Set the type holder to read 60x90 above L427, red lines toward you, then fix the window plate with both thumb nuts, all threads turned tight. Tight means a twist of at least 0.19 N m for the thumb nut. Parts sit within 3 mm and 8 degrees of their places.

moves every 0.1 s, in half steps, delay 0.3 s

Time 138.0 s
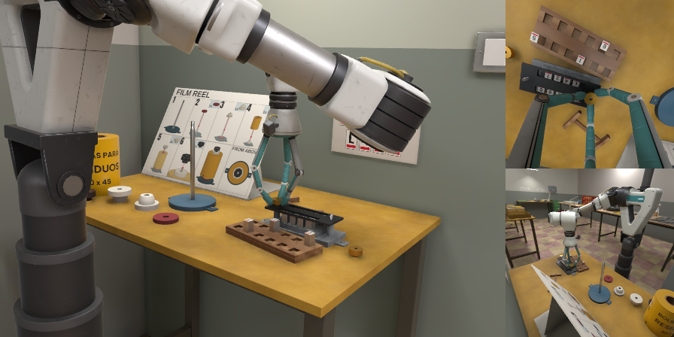C514 R518573502500600500440500580019t500485698i518506699m489508698e548514421

hold
hold
Rt501528489i455489480
Rt500514495i477493492m515489493
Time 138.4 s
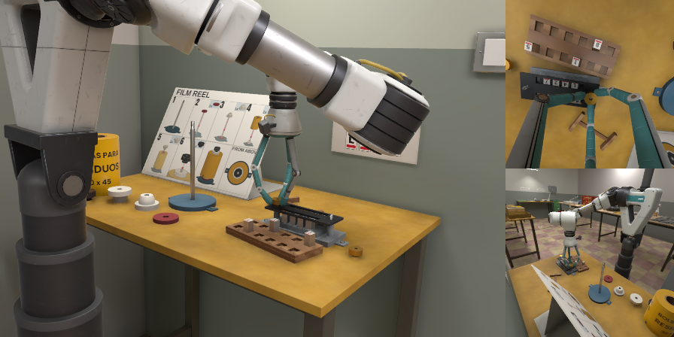C514 R518573502500600500450500586019t500485698i518506699m489509698e548514421

R493496504500498500500t500500499i500499500m501500500
R494496501500482500500t500499500i501500500m499500500
R494496500500454500500t500499500i501502500m499501500
R494496500500422500500m498501500
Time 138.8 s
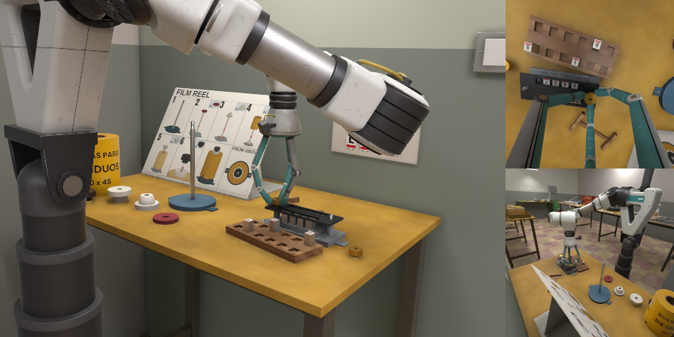C514 R518573502500600500450500587019t500485698i518506699m489508698e548514421

R494498500500392500500t500499500i501502500m498502500
R496498499500374500500t500495500i503503500m494504500
R498498499500364500500t500494500i502504500m494503500
R497498497500368500500i501504500m495501501
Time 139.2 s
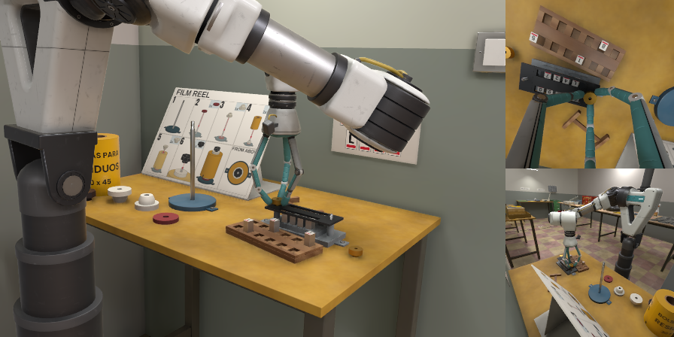C514 R518573503500600500433500575025t500481699i520507699m486509699e548513421

R497498497500380500500
R498498499500408500500
R498498499500444500500
Ri499500500
